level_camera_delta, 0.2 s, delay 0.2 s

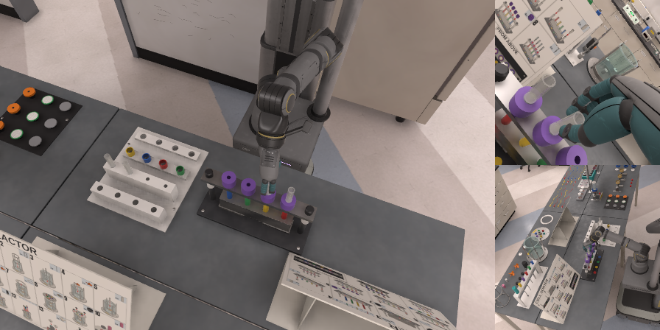R 68 758 388, 3 100 3, -20 3 -98, 11, tips 14 29 105, 20 54 105, 3 52 103. Base. Camera 990, 2 86 50, 100 -2 0

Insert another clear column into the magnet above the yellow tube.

R499486501500500500507t500496500i500503500m500503500 B500500500
